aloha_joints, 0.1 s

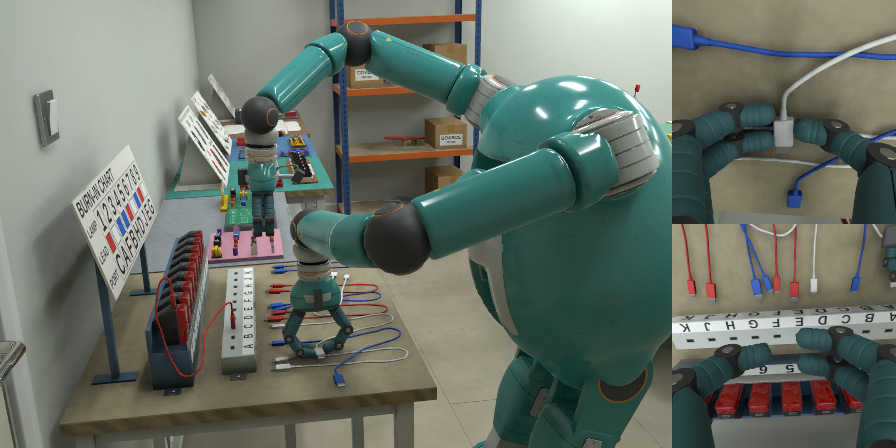R joints 120 54 -117 90 118 -62 -44, 518 -182 180, 4 1 -100, 0 100 1, 19, tips 0 -18 129, 12 17 131, -12 18 131. L joints 80 25 -79 85 74 -83 80, 434 5 3, 0 6 -100, -100 -6 0, 14, tips 0 16 130, 12 -15 131, -12 -15 131. Torso joints 480. Base. Camera 521 1140 587, -11 -95 -29, -99 12 -4
[1.399, 0.439, -1.379, 1.481, 1.298, -1.450, 1.397, 0.11, 0.000, 0.016, 0.130, 0.012, -0.015, 0.131, -0.012, -0.015, 0.131, 2.088, 0.938, -2.042, 1.564, 2.063, -1.090, -0.762, 0.15, 0.000, -0.018, 0.129, 0.012, 0.017, 0.131, -0.012, 0.018, 0.131, 0.480, 0.000, 0.000, 0.000]

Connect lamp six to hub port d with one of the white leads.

[1.399, 0.439, -1.379, 1.481, 1.297, -1.450, 1.397, 0.10, 0.000, 0.018, 0.130, 0.012, -0.009, 0.131, -0.012, -0.014, 0.130, 2.088, 0.938, -2.042, 1.564, 2.063, -1.090, -0.762, 0.15, 0.000, -0.018, 0.129, 0.012, 0.018, 0.131, -0.012, 0.018, 0.131, 0.480, 0.000, 0.000, 0.000]
